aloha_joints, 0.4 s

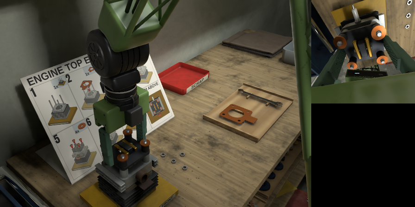R joints -13 14 130 0 37 -7, 568 117 156, 0 0 -100, 33 -94 0, 85. Torso joints 559. Base. Camera 65 285 614, 76 -37 -54, -44 -90 -1
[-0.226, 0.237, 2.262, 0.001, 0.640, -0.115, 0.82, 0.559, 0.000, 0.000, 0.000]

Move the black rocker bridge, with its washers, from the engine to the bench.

[-0.226, 0.199, 2.223, 0.001, 0.716, -0.115, 0.73, 0.559, 0.000, 0.000, 0.000]
